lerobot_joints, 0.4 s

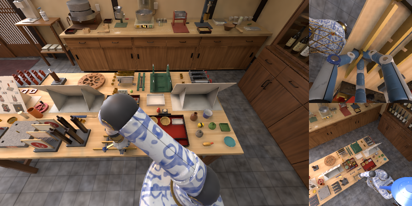R joints -60 47 -5 113 10 21 47, 298 341 28, 0 -1 -100, 100 -1 0, 11, tips 0 -13 147, 12 7 147, -13 7 147. Torso joints 585. Base. Camera 16 149 825, 63 -2 -77, -3 -100 0
{"j1.pos": -59.8, "j2.pos": 46.9, "j3.pos": -5.5, "j4.pos": 113.0, "j5.pos": 10.3, "j6.pos": 20.6, "j7.pos": 46.8, "grip.pos": 8, "thumb_x.pos": 0.0, "thumb_y.pos": -13.0, "thumb_z.pos": 147.0, "index_x.pos": 11.5, "index_y.pos": 6.9, "index_z.pos": 147.2, "middle_x.pos": -12.8, "middle_y.pos": 7.2, "middle_z.pos": 146.9, "t1.pos": 585.5, "forward.pos": 0.0, "left.pos": 0.0, "turn_left.pos": 0.0}

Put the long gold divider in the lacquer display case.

{"j1.pos": -59.8, "j2.pos": 46.9, "j3.pos": -5.5, "j4.pos": 113.0, "j5.pos": 10.3, "j6.pos": 20.6, "j7.pos": 46.8, "grip.pos": 2, "thumb_x.pos": 0.0, "thumb_y.pos": -10.7, "thumb_z.pos": 146.4, "index_x.pos": 4.7, "index_y.pos": 2.9, "index_z.pos": 146.6, "middle_x.pos": -8.6, "middle_y.pos": 4.9, "middle_z.pos": 146.5, "t1.pos": 585.5, "forward.pos": 0.0, "left.pos": 0.0, "turn_left.pos": 0.0}
